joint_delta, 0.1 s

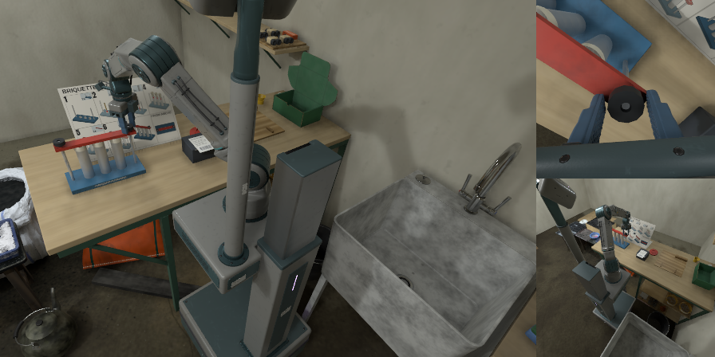R joints -48 40 -42 91 29 61 139, 580 183 194, 0 0 -100, 63 -78 0, 43. Torso joints 552. Base. Camera -500 478 866, 54 -54 -65, -63 -77 11

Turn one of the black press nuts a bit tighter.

R500500499499500502501507 B500500500
